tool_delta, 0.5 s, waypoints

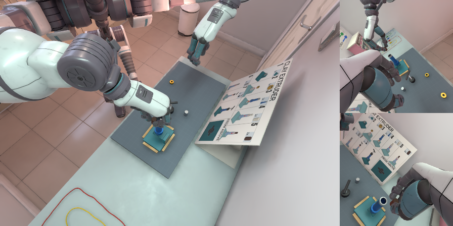R -23 459 223, 0 100 0, 97 0 -23, 6, tips 20 43 153, 35 70 155, 8 69 154. L 136 423 472, 1 100 -1, 59 0 81, 33, tips 21 -31 153, 34 -85 155, 9 -84 154. Camera 689, 5 88 47, 100 -6 0

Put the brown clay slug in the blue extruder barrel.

R523511520500501493494t503509498i498493497m500498499 L500500500500500500501t500500500i500500500m500500500
